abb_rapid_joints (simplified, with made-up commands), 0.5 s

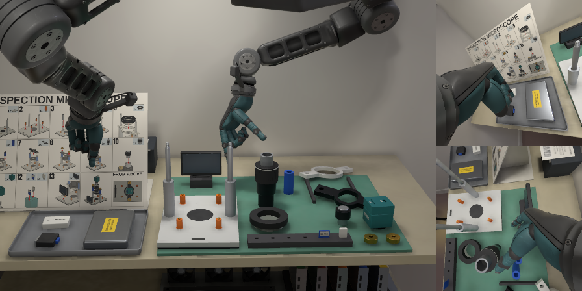R joints 5 48 -49 106 55 -64 35, 262 -170 139, -69 21 -70, 73 25 -64, 70, tips 15 -11 123, 15 104 124, 6 44 74, -10 40 66. L joints 23 68 -72 119 12 -36 55, 375 231 199, 0 0 -100, -90 43 0, 0, tips 21 -44 80, 17 -48 125, 6 -43 75, -10 -40 66. Torso joints 626. Base. Camera -635 1030 701, 59 -72 -35, -77 -63 -1
T_ROB_R: MoveAbsJ [5.1,48.3,-49.1,105.5,55.3,-64.1,35.1], v10, fine, tool0;
T_ROB_R: g_MoveTo 69.8;
T_ROB_R: Set_thumb [14.7,-10.8,123.4];
T_ROB_R: Set_index [15.2,104.1,124.3];
T_ROB_R: Set_middle [6.0,43.8,74.0];
T_ROB_R: Set_ring [-10.0,40.3,65.7];
T_ROB_L: MoveAbsJ [22.8,68.2,-71.9,119.4,11.6,-36.4,54.8], v10, fine, tool0;
T_ROB_L: g_MoveTo 0.0;
T_ROB_L: Set_thumb [20.8,-44.4,80.1];
T_ROB_L: Set_index [17.2,-47.9,124.5];
T_ROB_L: Set_middle [5.7,-43.2,74.9];
T_ROB_L: Set_ring [-10.2,-39.9,65.9];
Set_torso [626.0];
Set_base [0.0,0.0,0.0];

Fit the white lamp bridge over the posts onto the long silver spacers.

T_ROB_R: MoveAbsJ [-1.1,56.7,-48.0,115.1,35.4,-68.8,57.9], v200, fine, tool0;
T_ROB_R: g_MoveTo 69.5;
T_ROB_R: Set_thumb [15.0,-10.6,123.6];
T_ROB_R: Set_index [15.2,104.2,124.4];
T_ROB_R: Set_middle [6.0,43.8,74.1];
T_ROB_R: Set_ring [-10.0,40.4,65.0];
T_ROB_L: MoveAbsJ [22.8,68.2,-71.9,119.4,11.6,-36.5,54.8], v10, fine, tool0;
T_ROB_L: Set_thumb [20.8,-44.5,79.9];
T_ROB_L: Set_index [17.1,-47.8,124.8];
T_ROB_L: Set_middle [5.8,-43.2,74.9];
T_ROB_L: Set_ring [-10.2,-39.9,65.8];
Set_base [0.1,0.0,0.0];
